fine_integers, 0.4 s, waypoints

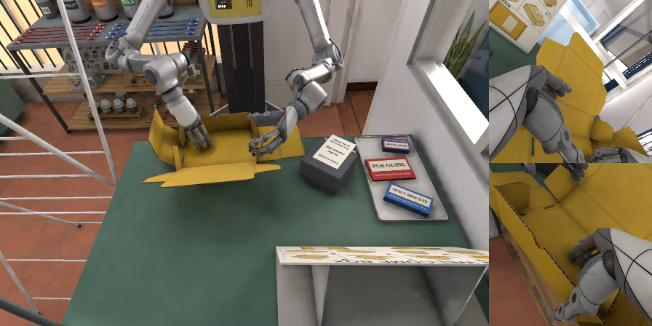R 669 -114 26, -21 8 -97, 85 51 -14, 84, tips 10 0 134, 25 101 136, 7 99 134, -11 98 131. L 758 68 106, 8 -99 -14, -99 -9 6, 104, tips 7 21 129, 25 -111 135, 6 -113 135, -11 -114 130. Base. Camera 1401 107 690, -66 -7 -75, -3 100 -7
66880,-11356,2597,-14499,-25264,540,8382,1034,20,13389,2454,10111,13579,690,9933,13351,-1103,9810,13062,75766,6757,10598,14088,-12131,11540,10370,737,2094,12885,2452,-11061,13543,643,-11272,13530,-1113,-11430,13050,0,0,0

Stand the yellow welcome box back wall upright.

66608,-11525,1485,-14336,-24916,998,8442,1024,54,13386,2455,10236,13588,603,9958,13473,-1096,9770,13133,72571,6453,11448,14178,-11865,11175,10352,777,2106,12886,2461,-11214,13470,639,-11230,13557,-1355,-10830,13343,-3,-2,-1
